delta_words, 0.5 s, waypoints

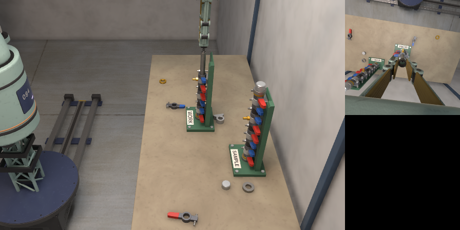R 113 575 1168, 0 100 0, 1 0 100, 28. Base. Camera 977, 0 63 78, 100 1 0

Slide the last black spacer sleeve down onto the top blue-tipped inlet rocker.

R down 58 tipaway 0 close 10 B500500500
